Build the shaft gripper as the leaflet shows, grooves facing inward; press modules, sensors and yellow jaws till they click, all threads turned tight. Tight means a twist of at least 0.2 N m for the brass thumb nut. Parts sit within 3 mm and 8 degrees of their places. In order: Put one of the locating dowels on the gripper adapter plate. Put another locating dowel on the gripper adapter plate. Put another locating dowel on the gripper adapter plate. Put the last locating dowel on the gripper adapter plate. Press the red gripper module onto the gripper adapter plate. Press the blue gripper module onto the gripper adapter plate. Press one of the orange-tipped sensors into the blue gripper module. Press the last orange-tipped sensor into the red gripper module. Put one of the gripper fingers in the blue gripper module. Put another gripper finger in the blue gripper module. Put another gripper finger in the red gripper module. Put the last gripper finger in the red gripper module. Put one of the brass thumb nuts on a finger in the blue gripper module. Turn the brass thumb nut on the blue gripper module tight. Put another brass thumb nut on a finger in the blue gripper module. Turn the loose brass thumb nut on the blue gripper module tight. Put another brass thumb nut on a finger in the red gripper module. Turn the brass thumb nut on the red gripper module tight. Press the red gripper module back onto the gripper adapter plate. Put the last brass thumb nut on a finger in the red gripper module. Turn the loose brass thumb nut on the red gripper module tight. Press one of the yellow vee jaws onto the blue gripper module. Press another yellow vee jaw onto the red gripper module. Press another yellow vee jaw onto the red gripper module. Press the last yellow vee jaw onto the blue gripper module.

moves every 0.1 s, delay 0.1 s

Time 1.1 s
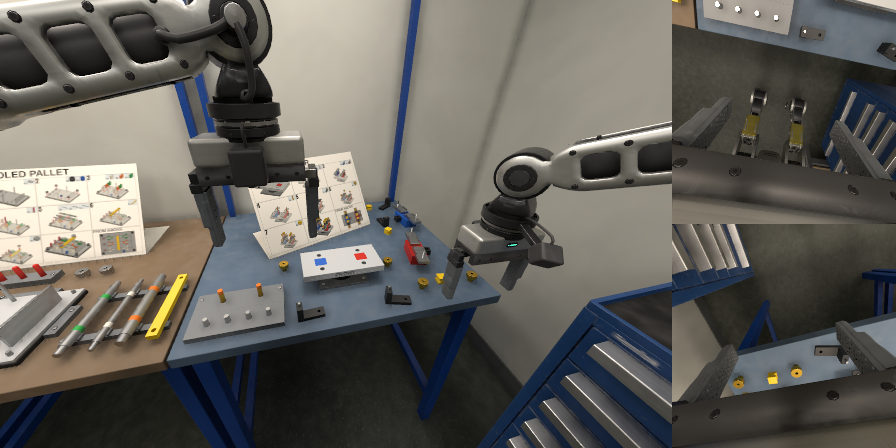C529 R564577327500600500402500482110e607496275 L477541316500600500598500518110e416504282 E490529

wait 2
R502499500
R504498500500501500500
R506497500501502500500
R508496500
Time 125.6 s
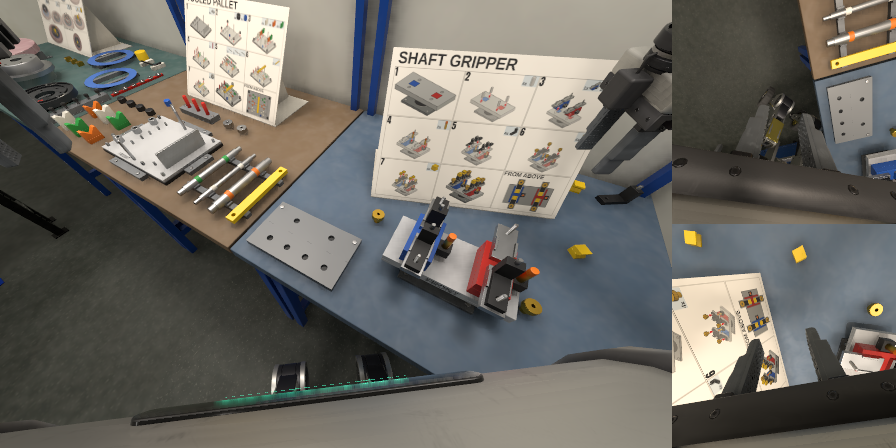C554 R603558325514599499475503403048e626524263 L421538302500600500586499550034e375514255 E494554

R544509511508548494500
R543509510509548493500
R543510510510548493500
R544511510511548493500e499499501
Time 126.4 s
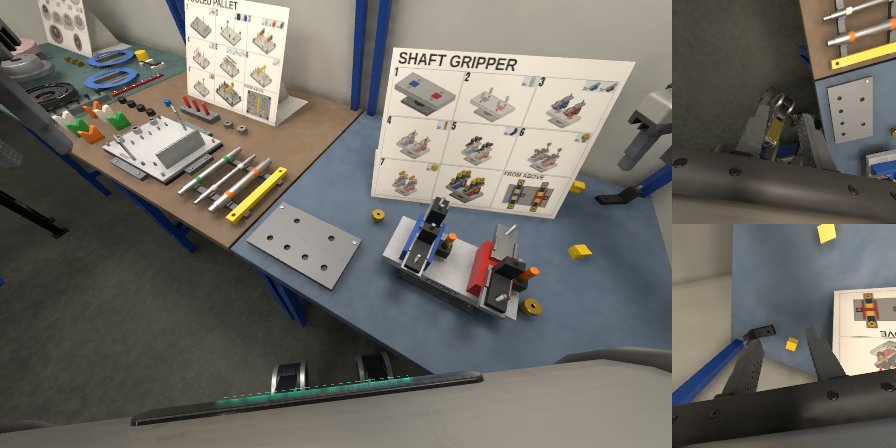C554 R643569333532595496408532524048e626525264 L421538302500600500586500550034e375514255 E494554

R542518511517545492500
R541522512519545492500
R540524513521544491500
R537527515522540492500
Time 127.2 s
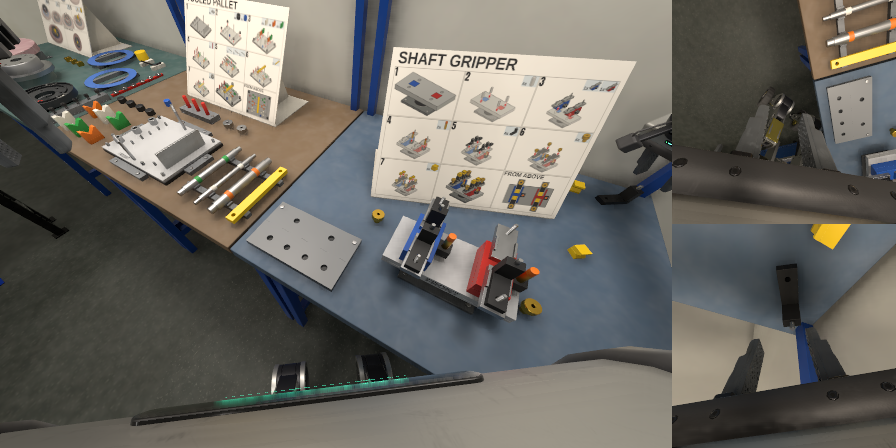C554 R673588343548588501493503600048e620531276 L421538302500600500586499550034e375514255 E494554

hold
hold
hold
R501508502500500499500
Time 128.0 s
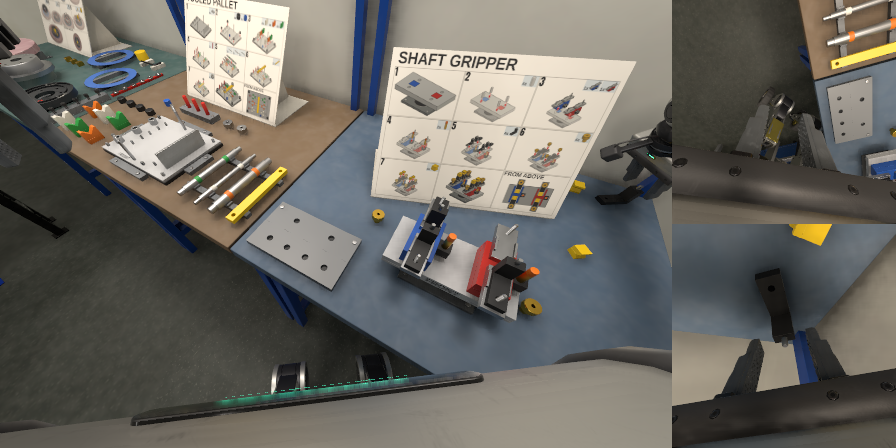C554 R675597345548588502495500600048e618535280 L421538302500600500586500550034e375514256 E494554

R503511501
R502506500
hold
hold
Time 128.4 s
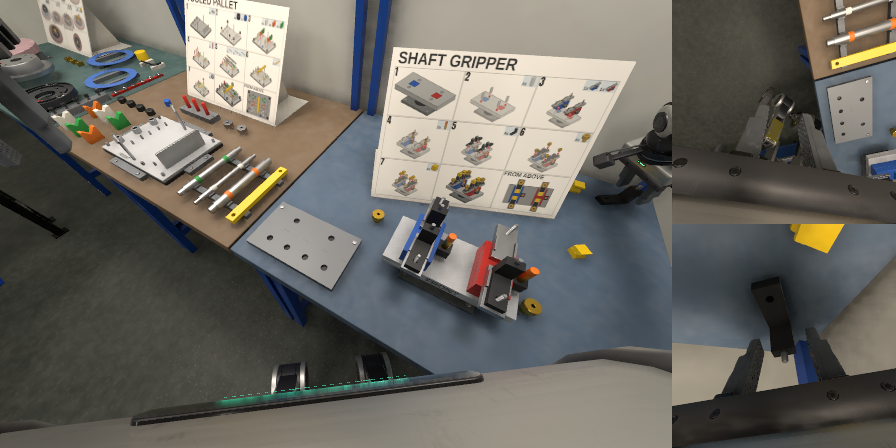C554 R676600345548588502495500600048e617536281 L421538302500600500586500550034e375514255 E494554

R500500500500500500460
R500500500500500500460
R500500500500500500463
hold
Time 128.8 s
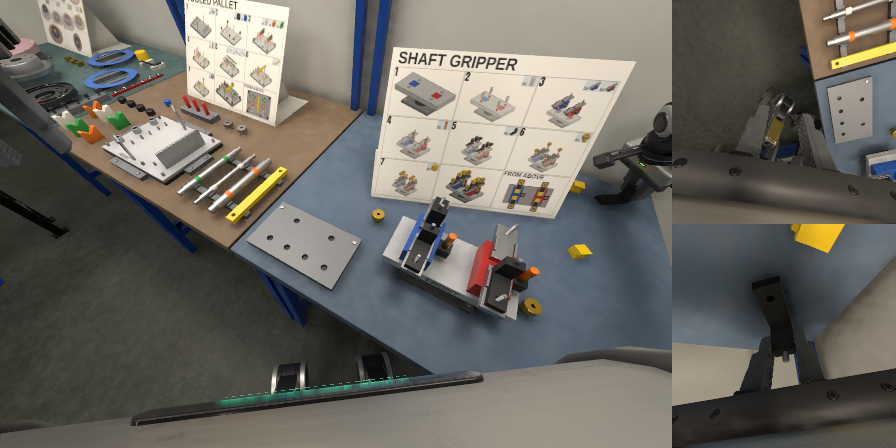C554 R676600345548588503495500600023e617536281 L421538302500600500586500550034e375514255 E494554

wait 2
R494490497496494501500
R485479493491487503500e511483486
R473475488484476505500e513482479
R463478483478466508500
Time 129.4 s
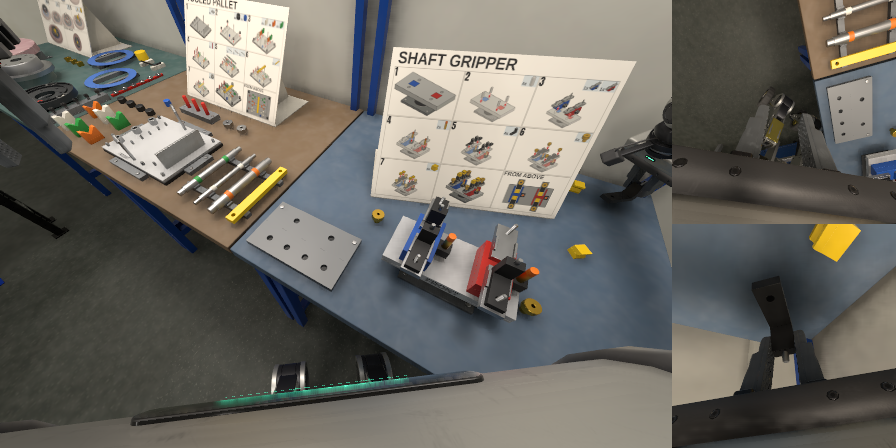C554 R670593342545589500476512596023e621531275 L421538302500600500586500550034e375514256 E494554

R458481481476459510500
R456482480477457511500
R456483480478457512500
R456485480479456513500
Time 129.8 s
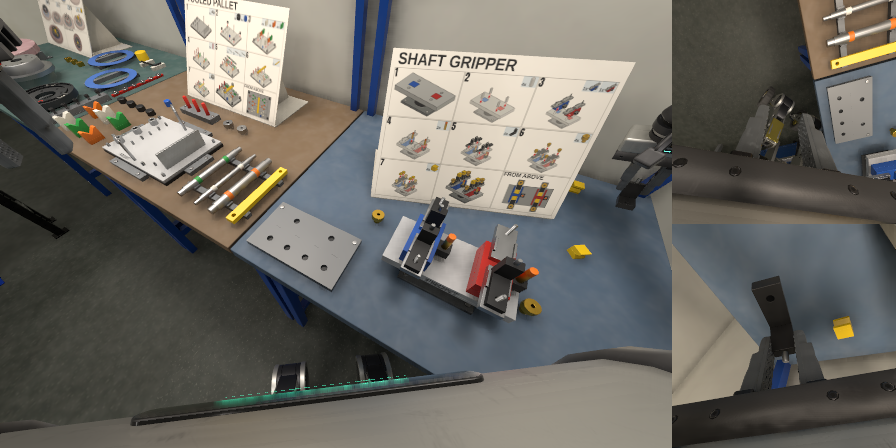C554 R654586335535594494428530563023e624529268 L421539302500600500586500550034e375514255 E494554

R455486480480455514500
R455486479482455514500
R455486479484455515500
R456486480485454517500
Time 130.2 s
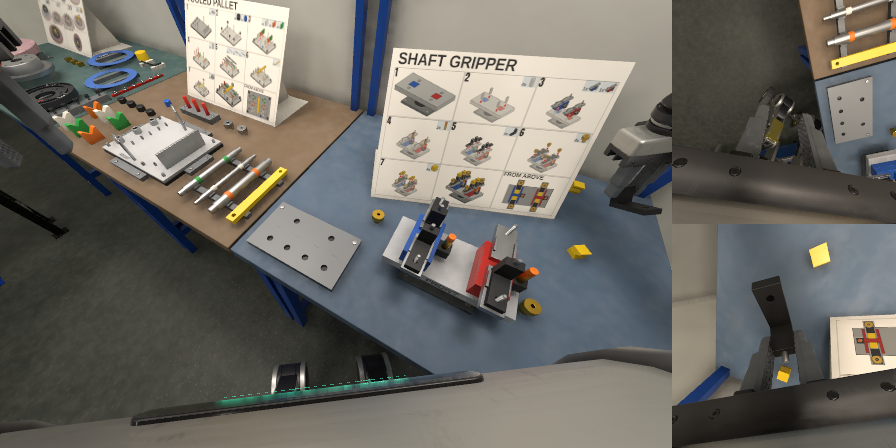C554 R632579325521597486403519488023e627527261 L421539302500600500586500550034e375514255 E494554

R456486480486454518500
R455487480488454518500
R455487480490454519500
R455487480491455520500
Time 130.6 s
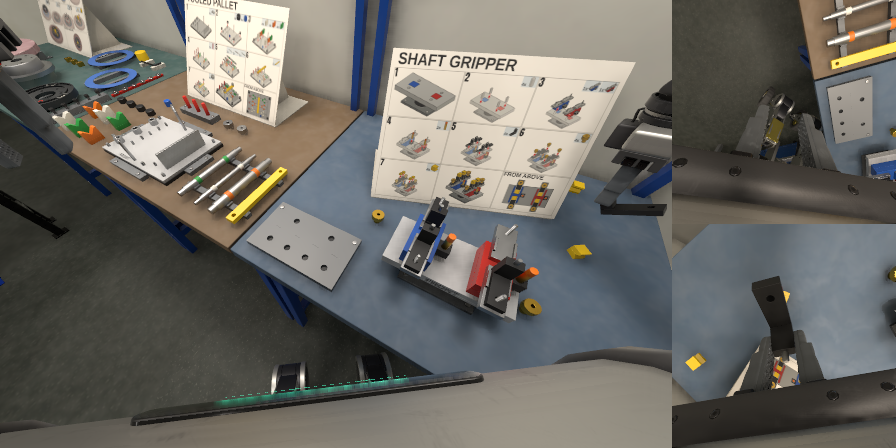C554 R616574317509597479426493434023e627527259 L421539302500600500586500550034e375514255 E494554

R455487480493455521500
R455488480494454522500
R455488479496455523500
R454489479497455524500
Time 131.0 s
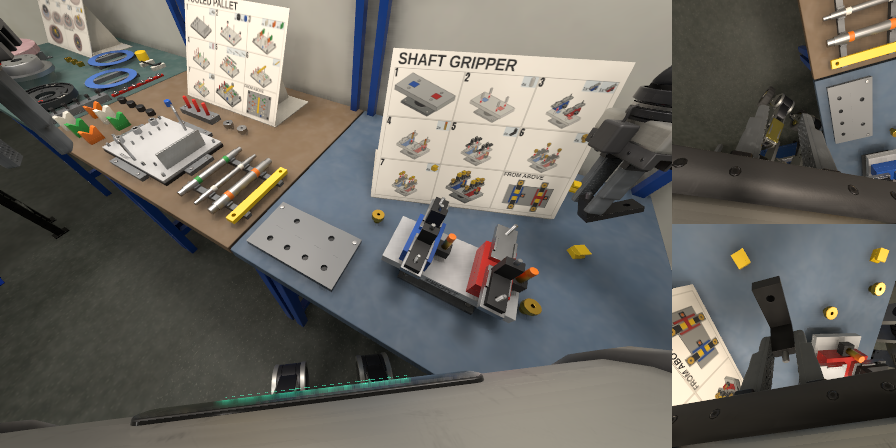C554 R597569309496596471488471405023e627526259 L421539302500600500586500550034e375514255 E494554

R455489479499456525500
R455490479501457526500
R457493480502459525500e499497504 Le501500500
R460496482503463523500
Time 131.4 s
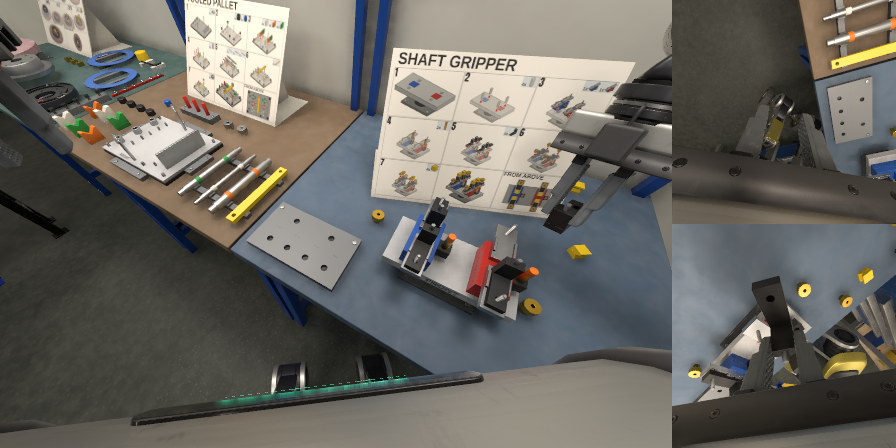C554 R576565299482591463563482424023e627526260 L421538302500600500586500550034e375514255 E494554

R468500485503472519500
R477505488502481514500
R487504494501490508500
hold
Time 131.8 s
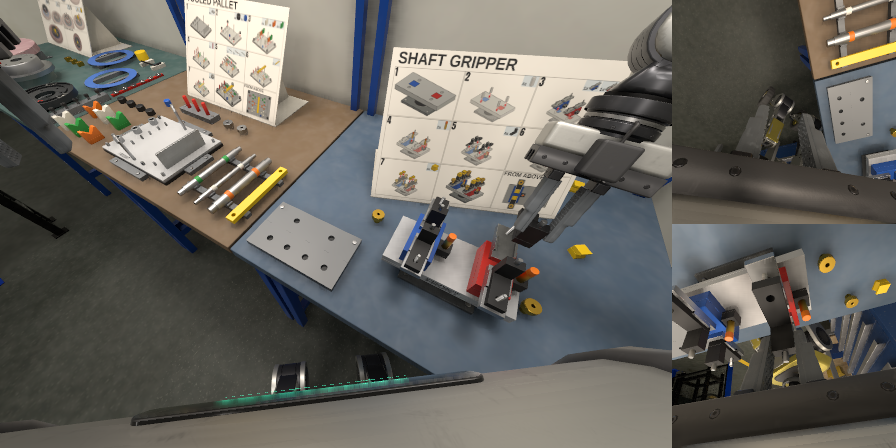C554 R566566294475588460585500447023e626526261 L421538302500600500586500550034e375514255 E494554

hold
hold
R501503500499499501500
R501505500
R500504500
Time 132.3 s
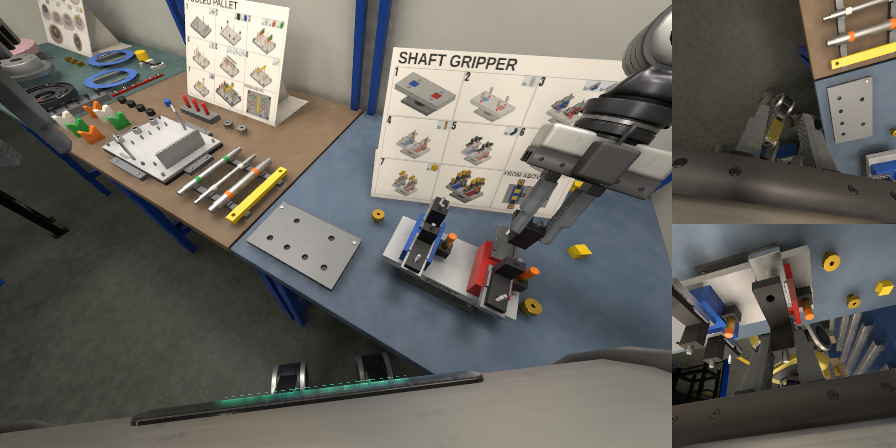C554 R566566293474587459586500448023e626526262 L421538302500600500586500550034e375514255 E494554

hold
R500500500
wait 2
R500500500499499500500
hold
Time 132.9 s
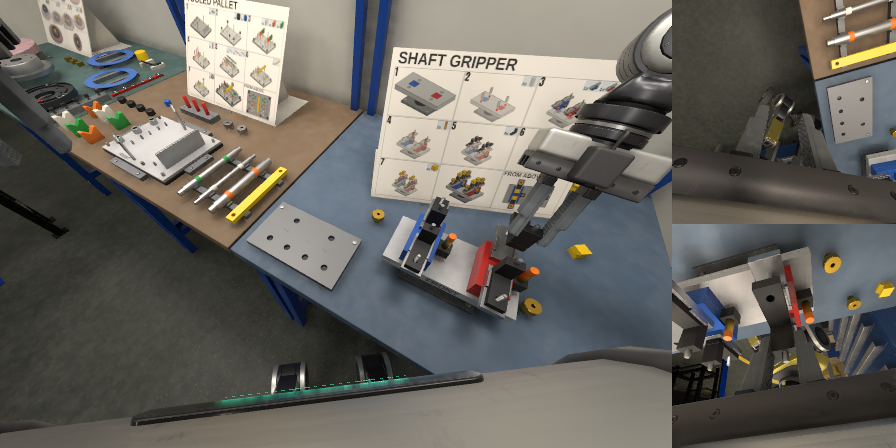C554 R566567294475587459586500448023e626526262 L421538302500600500586500550034e375514255 E494554

R500502500
R500504500
R500506500
R500506500
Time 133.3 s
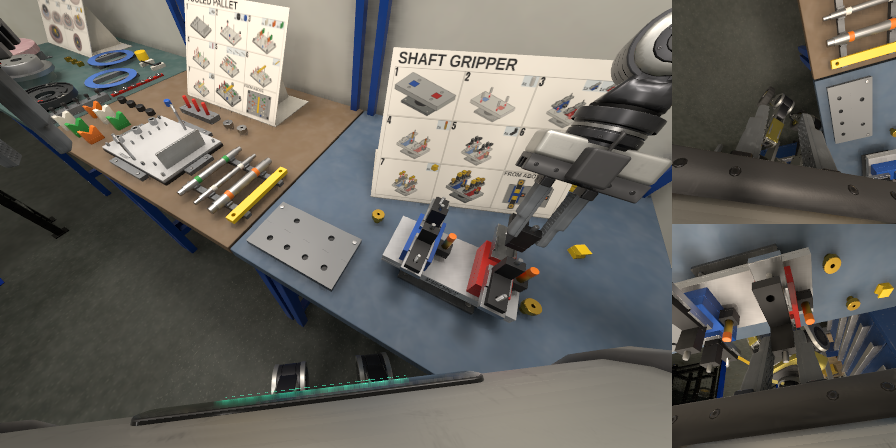C554 R566568294475587458586500449023e626526262 L421538302500600500586500550034e375514255 E494554

R500505500
R500505500
R500505500
R500505500
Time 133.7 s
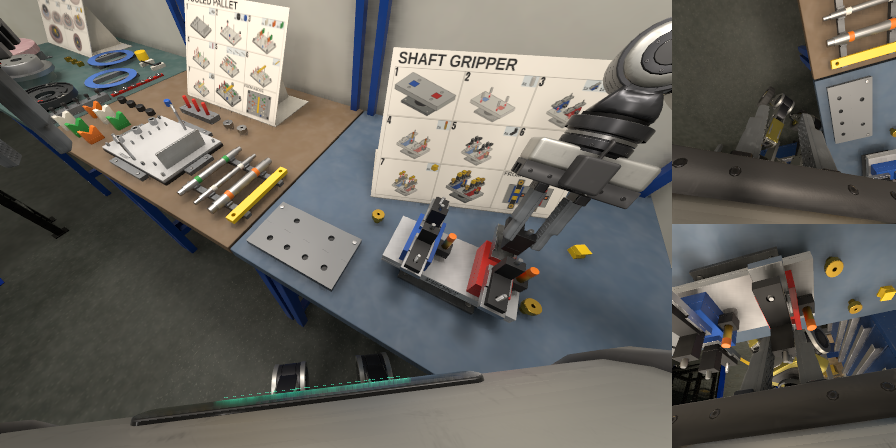C554 R566570294475587458586500449023e626527262 L421538302500600500586500550034e375514255 E494554

R500505500
R500505501
R500505501
R500505500
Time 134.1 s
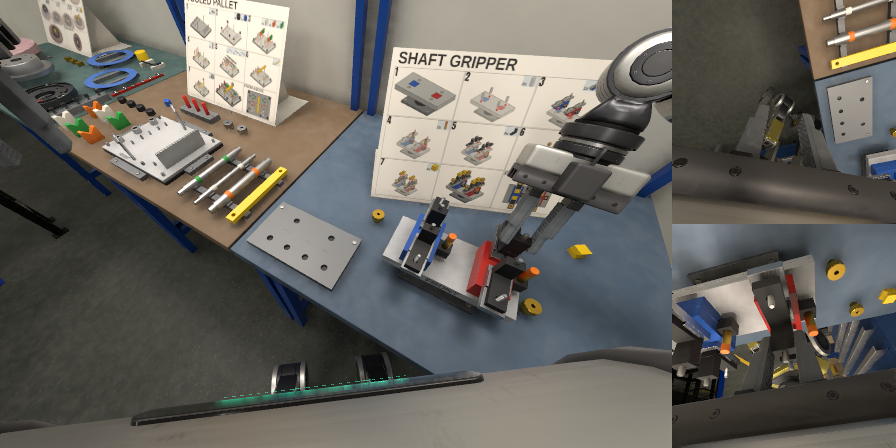C554 R566573294475587458586500449023e626527262 L421538302500600500586500550034e375514255 E494554

R500505500
R500505500
R500507500
R500500500
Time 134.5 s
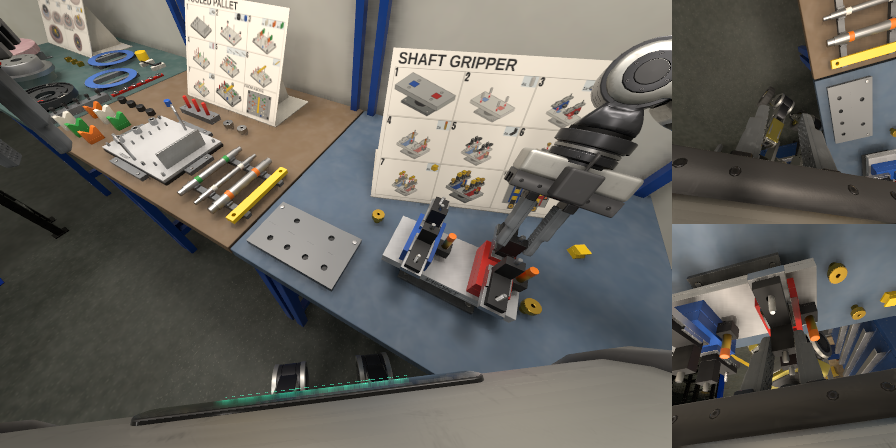C554 R566574294475587458586500449023e626527262 L421538302500600501586499550034e375514256 E494554

hold
hold
hold
hold
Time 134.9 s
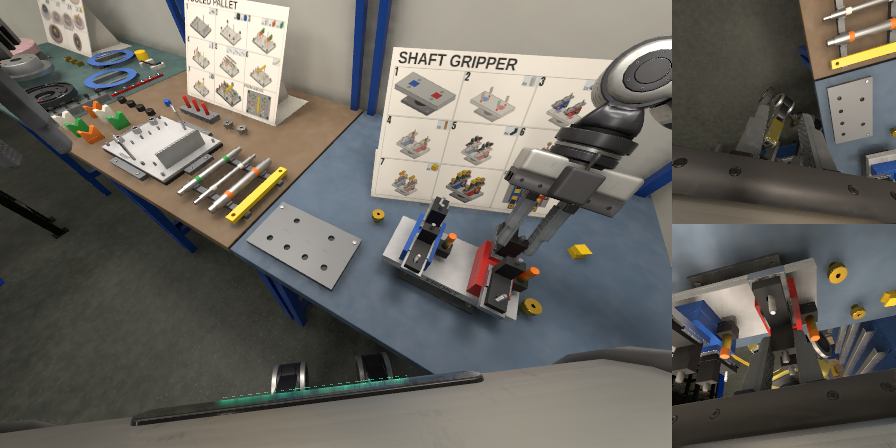C554 R566574294475587458586500449023e626527262 L421538302500600500586500550034e375514255 E494554

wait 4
R500501500499500500511
hold
R500500500
hold
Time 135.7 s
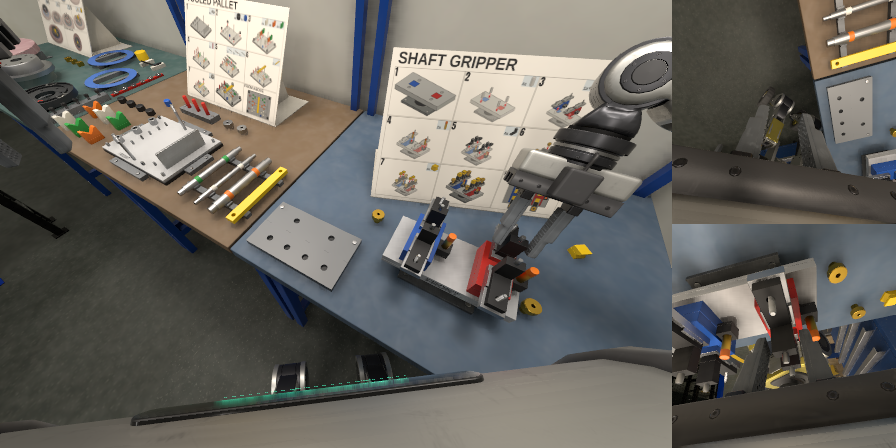C554 R566574294475587457586500449034e626527262 L421538302500600500586500550034e375514255 E494554

hold
hold
R503481504
R505465510502500500500
R501468520510496497500
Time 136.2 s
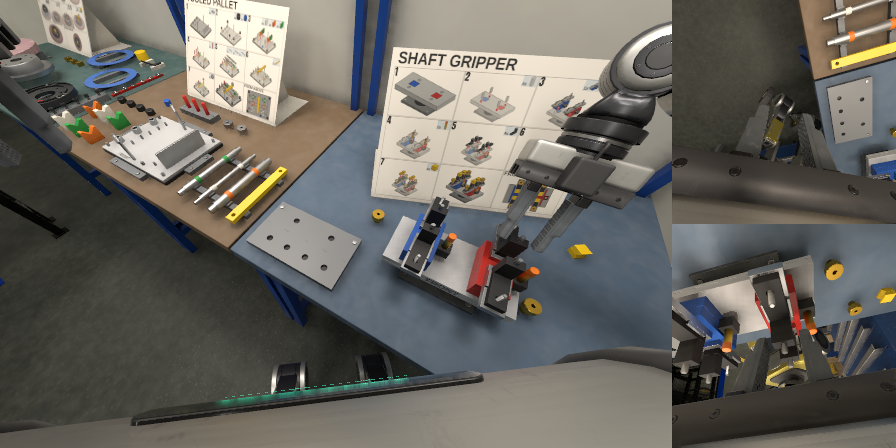C554 R567567296475587458586500449034e626526263 L421538302500600500586500550034e375514255 E494554

R496480529518493493500
R493489535523490489500
R492495537525489488500
R493501531521491490500
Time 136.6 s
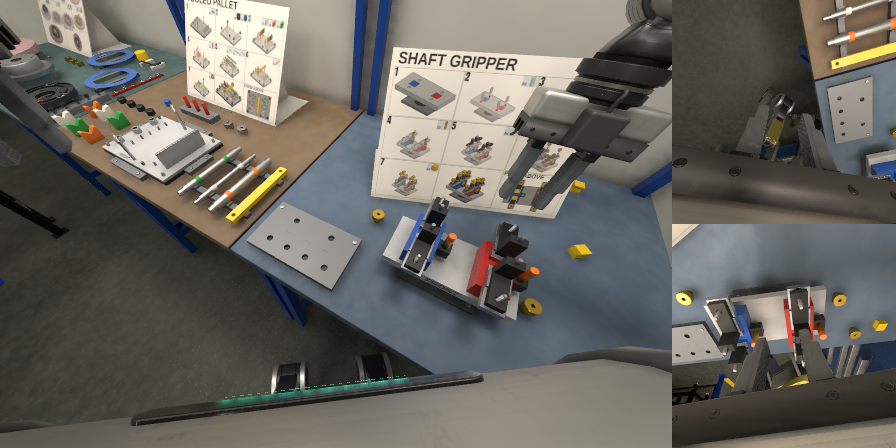C554 R565561310492599485592502462034e622524272 L421538302500600500586500550034e375514255 E494554

R495505522515493492500
R498504512509496496500
hold
hold
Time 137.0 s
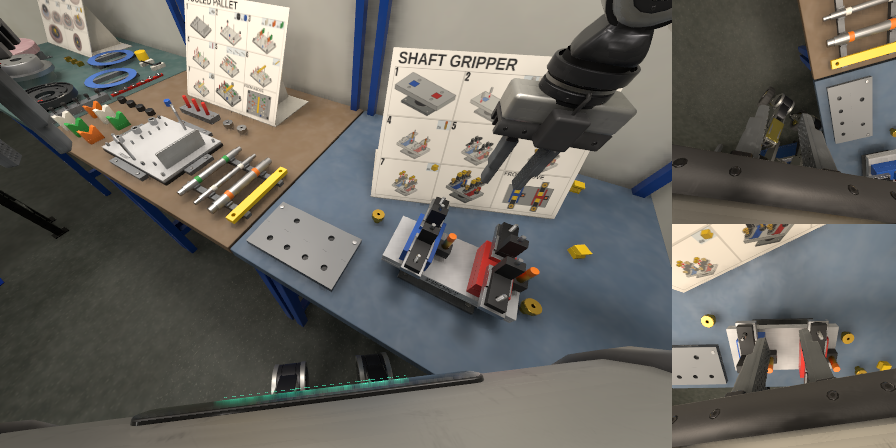C554 R563562316500600500595500468034e621524275 L421538302500600500586500550034e375514255 E494554

hold
hold
B499500494
B498500483
B496500470
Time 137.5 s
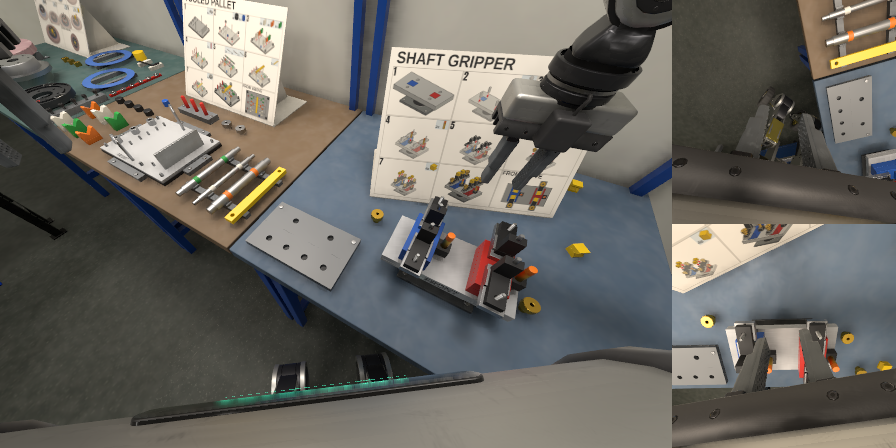C554 R563562316499600500595501468034e621524276 L421538302500600500586499550034e375514255 E494554

B495500458
R501500499 L501500500 B493500448
L501500501 B492501440
B492501432
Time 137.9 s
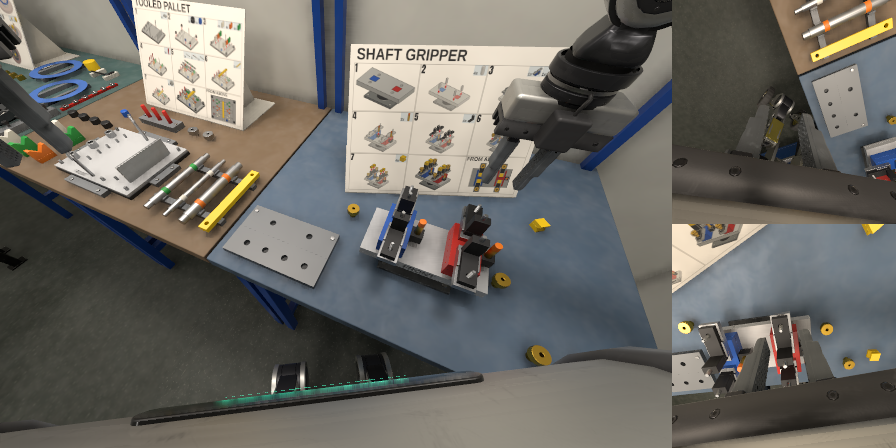C554 R564562315499600500595501468034e620524278 L422538302500600500586500550034e375514253 E494554

R500500500 B491501427
B490500424
B490500423
B491501423
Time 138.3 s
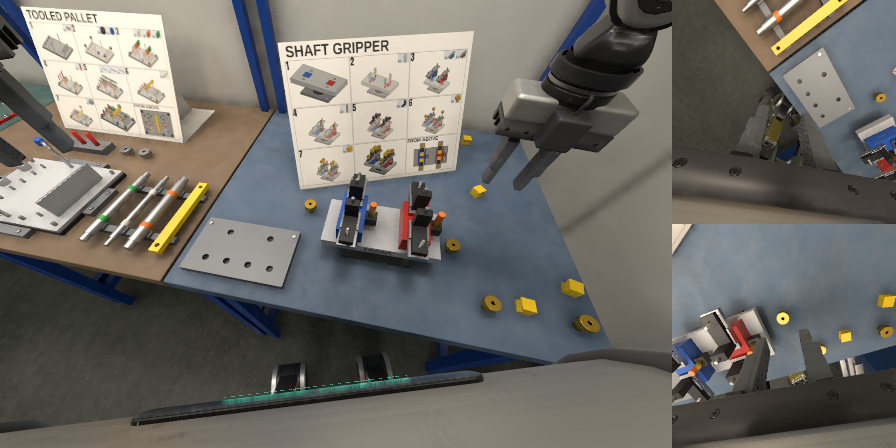C554 R564562316499600500595501468034e621524275 L422538302500600500586500550034e375514256 E494554

R500500500 B491501426
L500500500 B491501431
B492500438
B493500446
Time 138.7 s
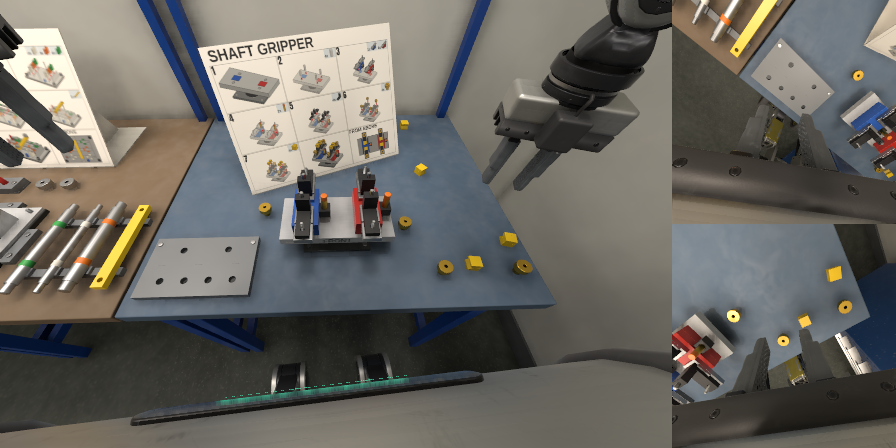C554 R564562315499600500595501468034e620524278 L422538302500600500586500550034e375514253 E494554

L499500500 B495500456
R499500501 B496501468
B498500480
B499500491
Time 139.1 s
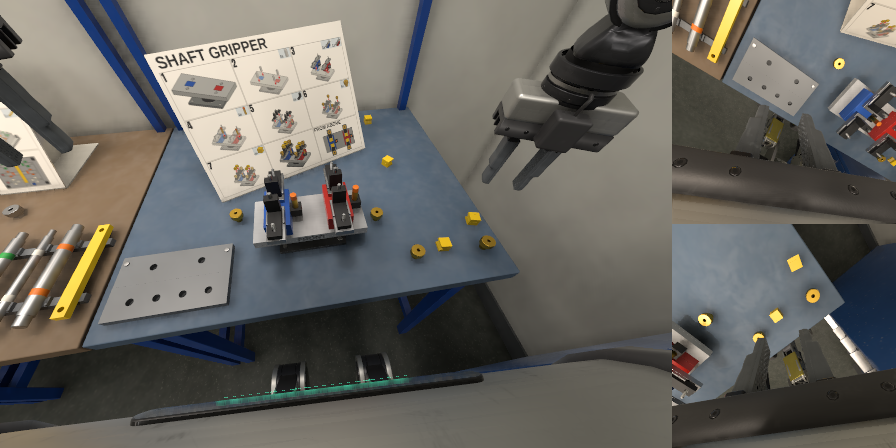C554 R563562316499600500595501468034e621524275 L422538302500600500586500550034e375514256 E494554

R499500500 L499500500
R499500500
hold
hold
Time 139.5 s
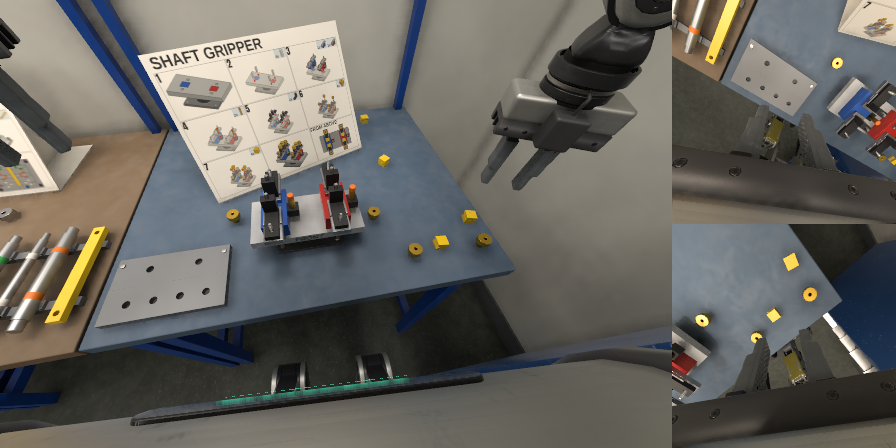C554 R563562316499600500595501468034e621524275 L421538302500600500586500550034e375514256 E494554

hold
hold
L503499503500488500516e502493501
L506500507500475500500
L508507511500463500500
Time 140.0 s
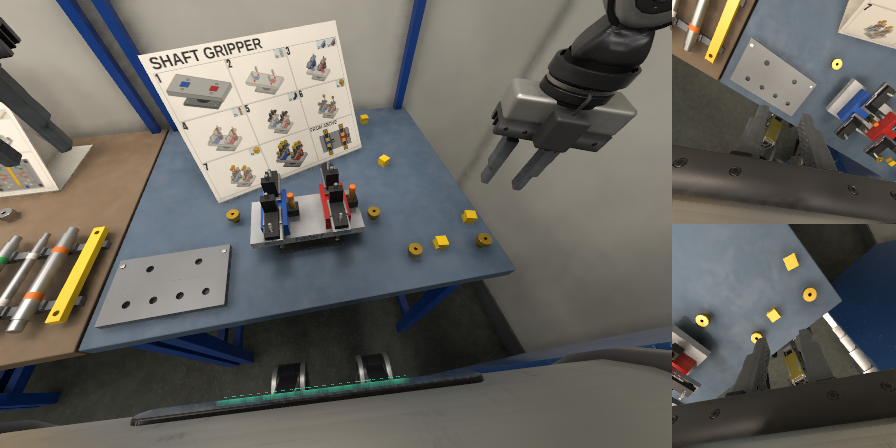C554 R563562316499600500595501468034e621524275 L422538303500600500583499556036e376513256 E494554

L510517514500455500500e504498509
L511523515500451500500e504498509
L511525515500450500500
L511527515500449499500
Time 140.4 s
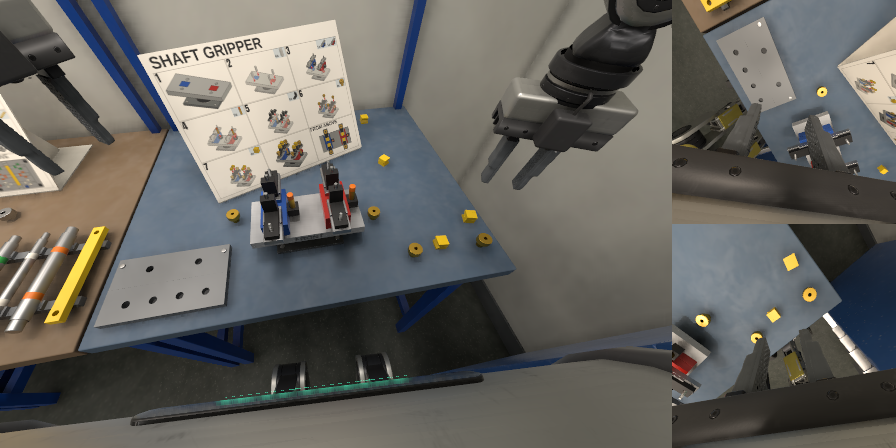C554 R563562316499600500595501468034e621524275 L427545309500600500525500597050e378512261 E494554

L511528515500449499500
L511529515500449500500
L511529515500449500500e507501513
L511530515500449500500
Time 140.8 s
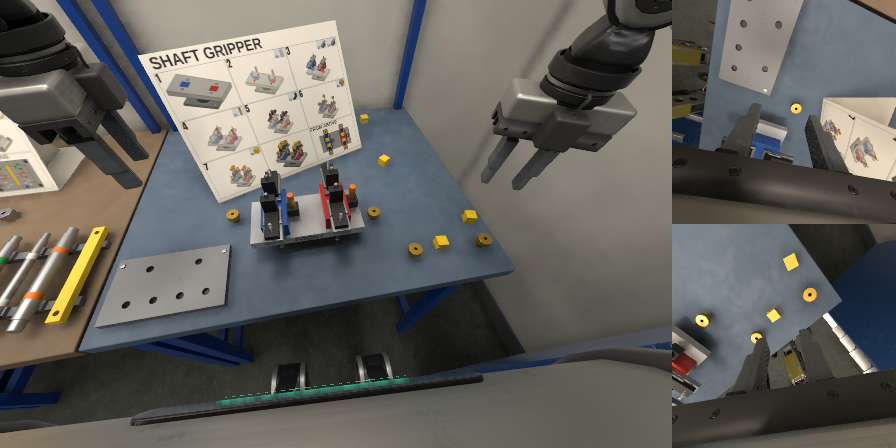C554 R563562316499600500595501468034e621524275 L431556314500600500460500592050e380514265 E494554

L511530514501449500500
L511531514501449500500
L511531515500449500500
L512532515500449500500
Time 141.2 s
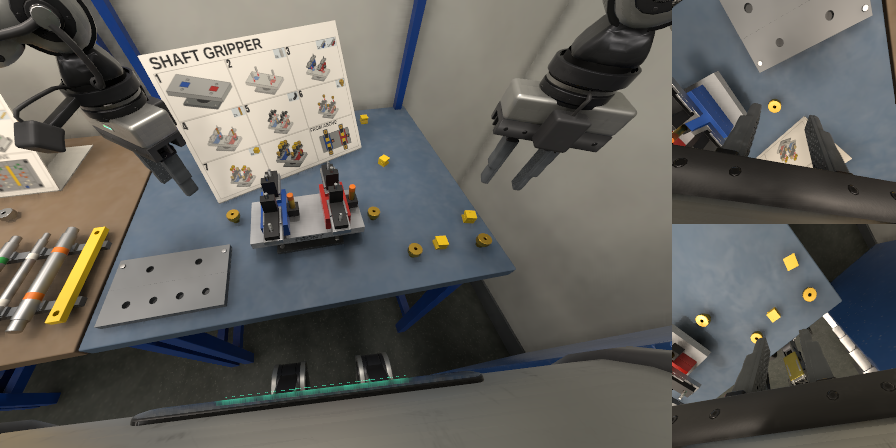C554 R563562316499600500595501468034e621524275 L435569321500600500408500539050e383516271 E494554

L512534515500449500500
L511535514500451500500
L509534513501456500500
L507531509501467500500
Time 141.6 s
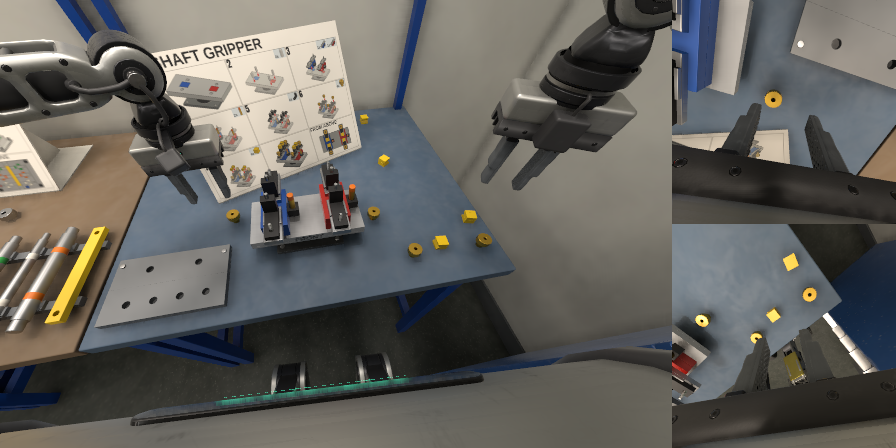C554 R563562316499600500595501468034e621524275 L440584327500600499406500466050e388521279 E494554

L505525505500478500500
L502514503500489500500
hold
hold
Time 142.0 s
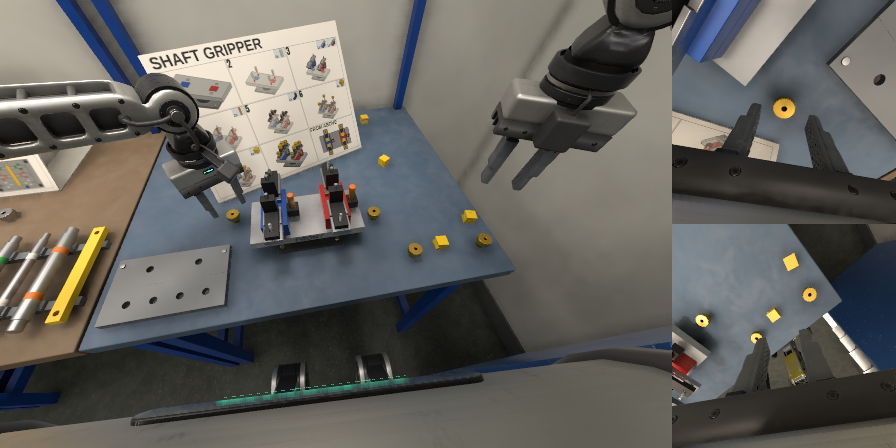C554 R563562316499600500595501468034e621524275 L443595330500600500424500435050e391526282 E494554

L500500500
L500502500
L500510499
L500518499
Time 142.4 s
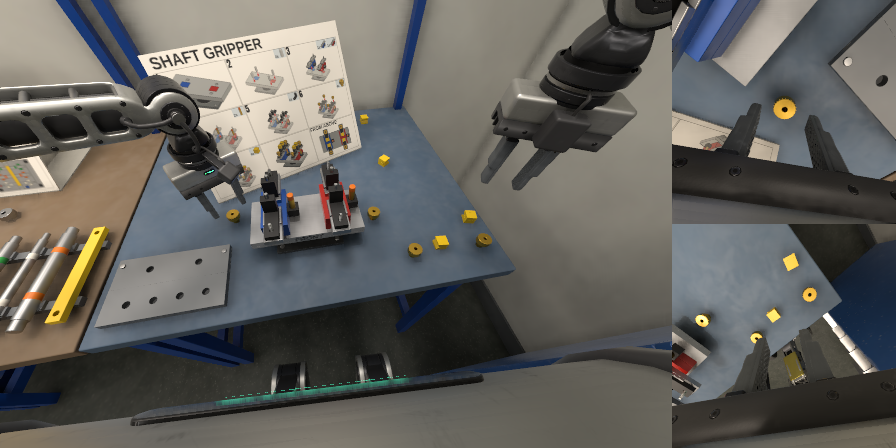C554 R563562316499600500595501468034e621524275 L443595330500600500424500435050e391526282 E494554

L500520500
L500516500
L500509500
hold
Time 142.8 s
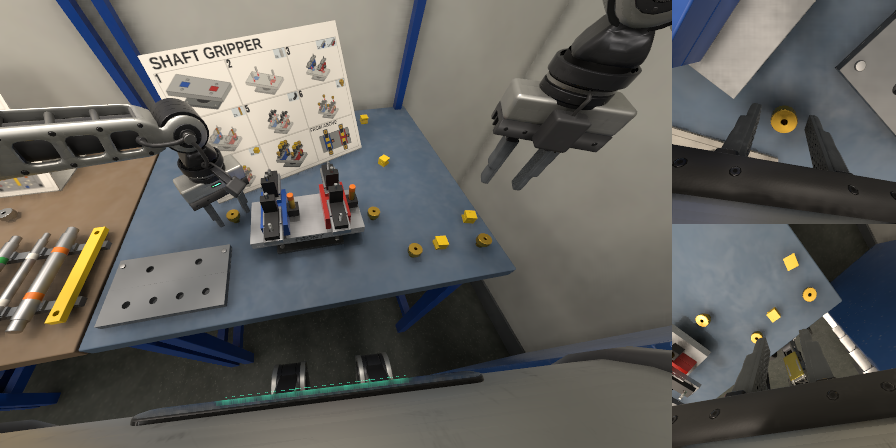C554 R563562316499600500595501468034e621524275 L443603330500600500424500435050e391530282 E494554

hold
L500499500501500500460
L500500500501500500460
L500500500500500500461
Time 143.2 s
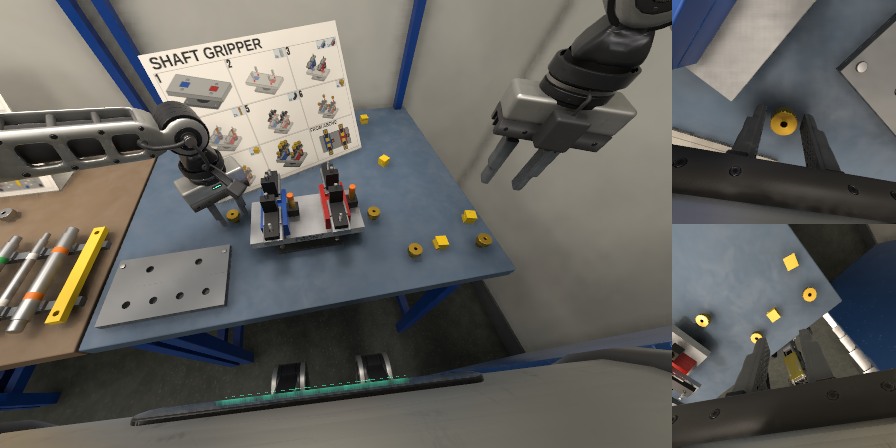C554 R563562316499600500595501468034e621524275 L443603330500600501424501435026e391530282 E494554

hold
hold
hold
L503487501500497500500
L507472502500492500500
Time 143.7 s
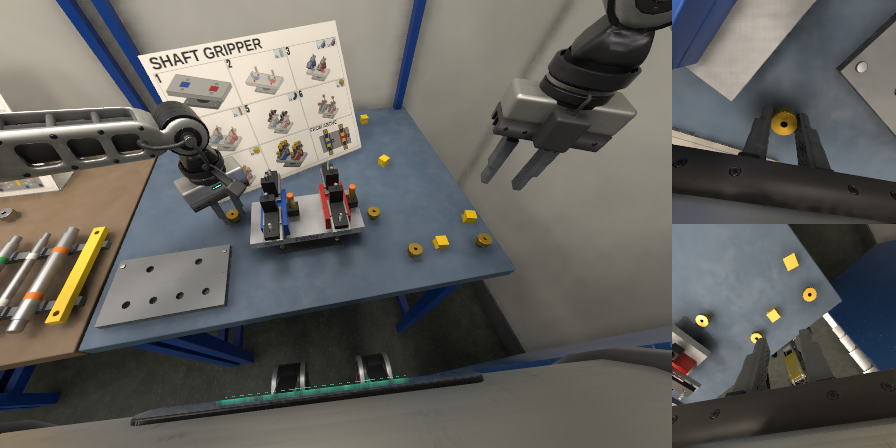C554 R563562316499600500595501468034e621524275 L443603330500600500424500435026e391529282 E494554

L516460505500483500500
L523456507500474500500e515478513
L529455509500468500500
L532456509499464500500
